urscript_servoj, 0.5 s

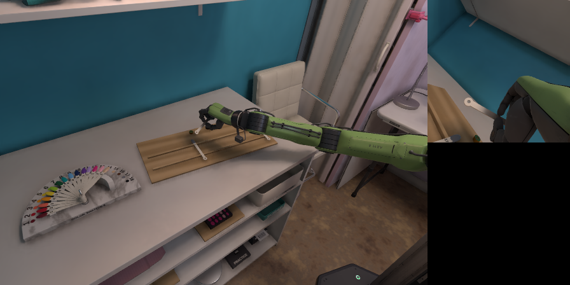R joints 24 60 77 -47 49, 576 -694 101, 40 -54 -74, 53 -53 66, 0, tips 18 35 107, 19 56 108, 7 43 71, -10 40 63. Torso joints 553. Base. Camera 808 66 659, -26 -72 -64, -95 31 4
servoj([0.4192, 1.0422, 1.3403, -0.8122, 0.8563])
rq_move(255)
set_thumb([0.018, 0.035, 0.107])
set_index([0.019, 0.056, 0.108])
set_middle([0.007, 0.043, 0.071])
set_ring([-0.010, 0.040, 0.063])
set_torso([0.553])
set_base([0.000, 0.000, 0.0000])

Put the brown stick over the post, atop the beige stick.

servoj([0.9196, 0.7705, 1.1203, -1.2287, 0.4573])
set_thumb([0.018, 0.036, 0.105])
set_index([0.019, 0.055, 0.107])
set_ring([-0.010, 0.041, 0.064])
set_base([0.000, 0.000, -0.0002])
